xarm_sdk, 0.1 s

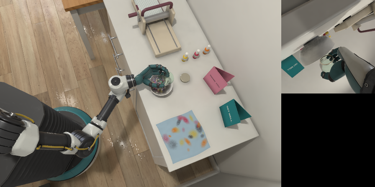R 500 -538 908, 6 -97 25, 98 1 -21, 51, tips 17 14 124, 21 80 125, 4 80 125, -13 77 121, -28 74 109. Camera 131 -555 1751, 30 10 -95, 42 -91 3
arm.set_servo_cartesian([500.2, -538.1, 907.9, -39.2, 70.9, -127.0])
arm.set_gripper_position(450)
arm.move_thumb(16.7, 14.1, 124.4)
arm.move_index(20.9, 80.0, 125.1)
arm.move_middle(3.8, 80.0, 125.2)
arm.move_ring(-12.6, 76.6, 121.3)
arm.move_little(-27.7, 74.0, 109.2)

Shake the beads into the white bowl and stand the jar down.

arm.set_servo_cartesian([500.3, -543.1, 908.9, -39.0, 70.3, -126.8])
arm.set_gripper_position(318)
arm.move_thumb(17.8, 49.2, 115.3)
arm.move_index(20.8, 61.3, 122.1)
arm.move_middle(4.4, 68.1, 123.0)
arm.move_ring(-12.3, 73.0, 120.6)
arm.move_little(-27.7, 73.9, 109.2)
